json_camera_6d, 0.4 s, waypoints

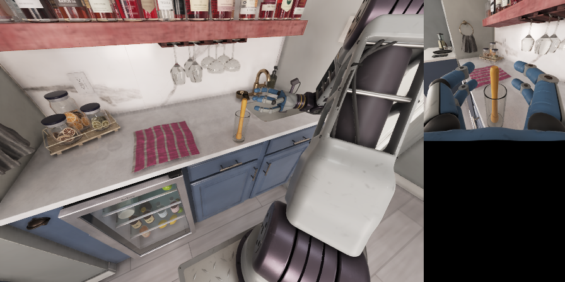R 194 -178 600, -99 -9 8, 12 -67 73, 69, tips 19 -42 146, 18 43 147, -18 42 147, -18 -42 147. Camera 499, 0 -75 -66
{"arm": {"position": [0.194, -0.178, 0.600], "rotation": [0.009, -0.735, -0.679, 0.118, -0.673, 0.730], "gripper": 0.069, "thumb": [0.019, -0.042, 0.146], "index": [0.018, 0.043, 0.147], "middle": [-0.018, 0.042, 0.147], "ring": [-0.018, -0.042, 0.147]}}

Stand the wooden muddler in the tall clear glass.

{"arm": {"position": [0.225, -0.202, 0.574], "rotation": [0.011, -0.734, -0.680, 0.117, -0.674, 0.729], "gripper": 0.076, "thumb": [0.019, -0.046, 0.147], "index": [0.018, 0.046, 0.147], "middle": [-0.018, 0.046, 0.147], "ring": [-0.018, -0.047, 0.147]}}
